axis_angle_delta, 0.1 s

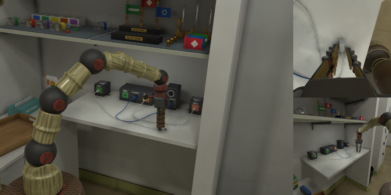R 526 -432 26, 0 -6 -100, -100 -2 0, 25. Base. Camera -938 -603 770, 92 16 -37, 19 -98 5

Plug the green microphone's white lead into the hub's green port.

position: 0.0 0.0 -0.3; rotation: -0.42 -0.90 0.09 0.1
base: 0.0 0.0 0.0
